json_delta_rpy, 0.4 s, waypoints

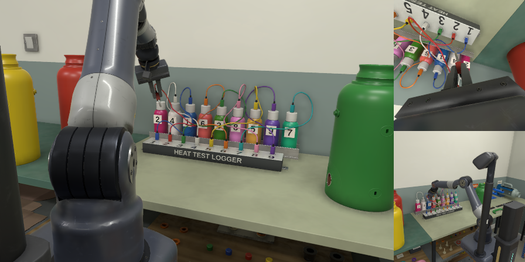R 682 201 232, 51 5 -86, -51 82 -25, 12. Base. Camera -308 -289 375, 92 31 -25, 32 -95 2

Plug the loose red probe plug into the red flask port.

{"arm": {"position": {"x": 134.3, "y": 61.6, "z": -0.2}, "rotation": {"roll": 21.1, "pitch": -11.9, "yaw": -10.8}, "grip": 0.00}}
